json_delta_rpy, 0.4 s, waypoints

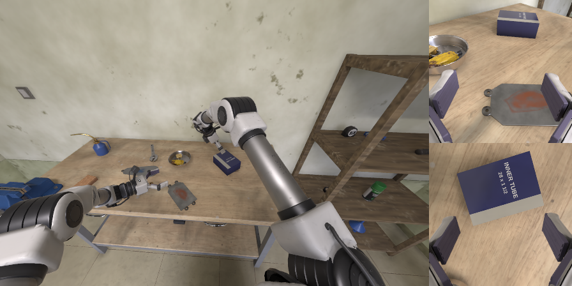R 672 -451 165, -10 -46 -88, -98 21 0, 96. L 683 -110 117, 11 -97 -19, -99 -12 1, 96. Camera 131 -51 673, 68 -45 -58, -56 -83 0

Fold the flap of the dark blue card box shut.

{"done": true}
